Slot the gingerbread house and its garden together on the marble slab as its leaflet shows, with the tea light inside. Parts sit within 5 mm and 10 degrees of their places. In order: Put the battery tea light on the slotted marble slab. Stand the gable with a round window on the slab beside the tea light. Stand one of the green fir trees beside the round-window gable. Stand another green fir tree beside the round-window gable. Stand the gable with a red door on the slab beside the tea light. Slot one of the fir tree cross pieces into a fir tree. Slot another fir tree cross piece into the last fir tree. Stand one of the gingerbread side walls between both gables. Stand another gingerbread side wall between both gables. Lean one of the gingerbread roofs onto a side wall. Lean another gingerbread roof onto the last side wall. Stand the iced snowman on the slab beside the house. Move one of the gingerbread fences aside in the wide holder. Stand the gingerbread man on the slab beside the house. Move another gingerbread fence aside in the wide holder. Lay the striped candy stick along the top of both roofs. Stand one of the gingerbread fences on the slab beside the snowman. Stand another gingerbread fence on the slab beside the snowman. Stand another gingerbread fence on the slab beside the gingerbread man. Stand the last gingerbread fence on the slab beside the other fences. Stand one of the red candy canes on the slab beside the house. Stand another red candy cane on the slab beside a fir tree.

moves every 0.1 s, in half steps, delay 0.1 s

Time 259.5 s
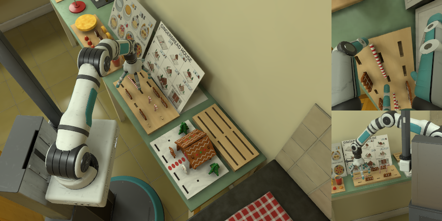C560 R440830494500600500579500439135t500424647i613463629m544561647r456561647l388464629e424702416

hold
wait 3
R498506498
R498512498
R498520498
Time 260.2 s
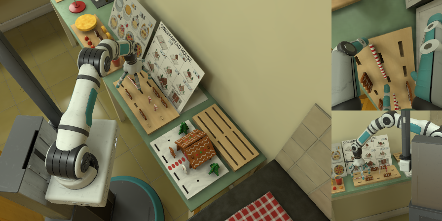C560 R440831494500600500580500439135t500424647i613463629m544561647r456561647l388464629e424703416

R498524500500500500500t500502500m499499500r500499500
R498520498t500505500m499498500r501499500
R500512498t500508501i498501502m497495501r503496501l503501503
R500504498500500500500t500502500i500500499m499498500r501499500l499500500
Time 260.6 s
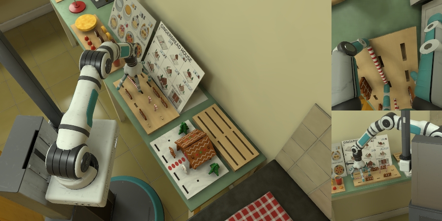C560 R440835494500600500580500439131t500427647i613463629m544560647r456560647l388464629e424707417

Rt500502500i500500499m497496500r502497500
hold
Rt500502500r502497500
Rt500499500i501500500r500499500
Rt500504500i499500501m497496500r502497500l501500500
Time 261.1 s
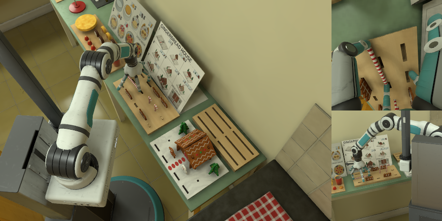C560 R440836494500600500580500439124t500430647i612464629m541556647r458557647l388464630e424707417

Rt500509501i496501504m495493501r505494501l504501503
R500496498i494502505r505493501l506502505
R500490496t500511500i494502505m495494500r506489500l505502504
R500478496t500509500i494502505m496495500l504501503
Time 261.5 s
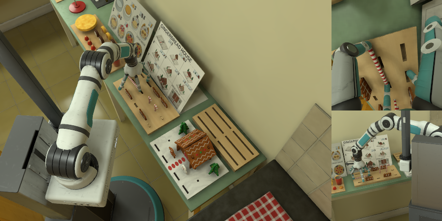C560 R440836494500600500580500439118t500433647i609465633m537550647r459558647l396466637e424707417

R505456489500496500500t500507499i494502505m498498499r504490500
R513438475500490500500t500504500i494502504m501501500r503491501
R530426453500482500500t500503500i494502504m503503500r502493501
R545428433500474500500t500502500i494502504m503504500r501494500l496499497
